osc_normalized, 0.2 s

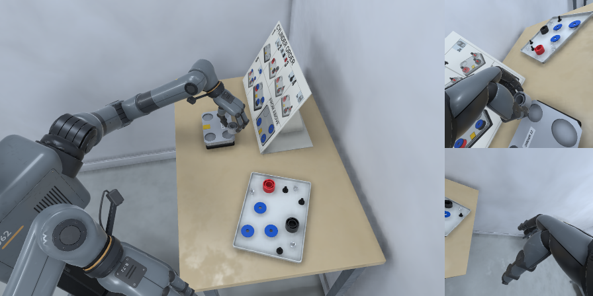R 505 -3 309, 0 0 -100, 100 0 0, 96, tips 17 -13 122, 29 106 123, 6 107 125, -18 107 121. L 352 592 87, 1 0 -100, -100 0 -1, 33, tips 17 -21 123, 26 -70 124, 6 -70 124, -13 -42 56. Base. Camera 725 -72 915, -34 53 -78, 89 45 -9

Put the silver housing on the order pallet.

[0.000, 0.000, 0.000, 0.000, 0.000, 0.000, -1.00, 0.000, 0.000, 0.000, 0.000, 0.000, 0.000, 0.000, 0.000, 0.000, 0.000, 0.000, 0.000, -0.045, 0.033, -0.029, 0.000, 0.000, 0.000, 0.62, 0.000, 0.000, 0.000, 0.000, 0.000, 0.000, 0.000, 0.000, 0.000, 0.000, 0.000, 0.000, 0.000, 0.000, 0.000]
